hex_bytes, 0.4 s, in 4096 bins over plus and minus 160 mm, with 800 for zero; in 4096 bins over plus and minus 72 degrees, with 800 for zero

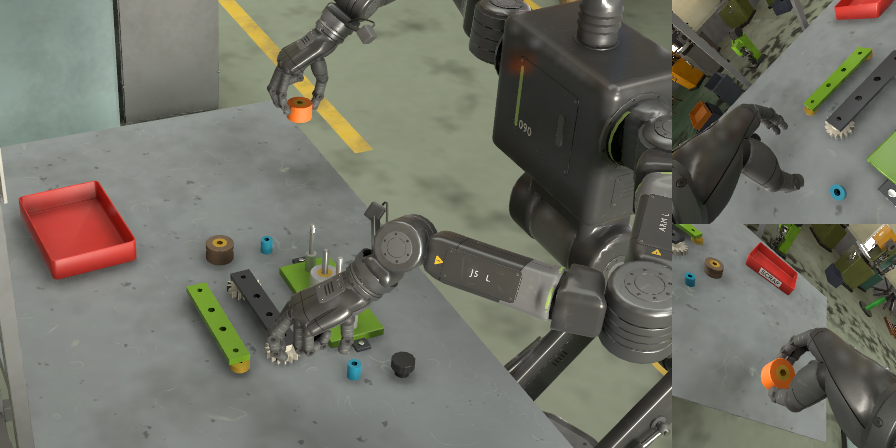R -12 978 1798, 0 100 0, -94 0 -34, 38, tips 15 20 124, 24 73 125, 6 72 125, -10 40 59, -21 40 54. L 25 1020 1178, -3 100 6, 99 2 16, 71, tips 15 -4 125, 23 -90 125, 6 -90 125, -10 -40 66, -22 -39 59. Base. Camera 1106, 3 57 82, 100 -6 0

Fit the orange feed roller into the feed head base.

C648D4737805802726C2D7F38038028008008008008008007F48157E57FB80D7E77FD7FB80380080080041D800800800800800800800800800800800800800800800800800800
